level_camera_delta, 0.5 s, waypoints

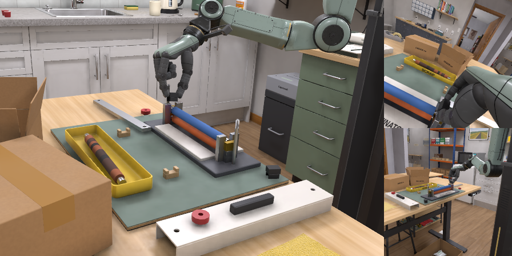R -37 309 1075, -1 95 -31, -84 -18 -51, 11, tips 20 35 148, 22 76 150, 8 54 76, -13 52 67. Base. Camera 421, 2 36 93, 100 -5 0

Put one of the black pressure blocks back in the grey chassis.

R500504501499501499489t503524492i503477492m500500500r500500500 B500500500
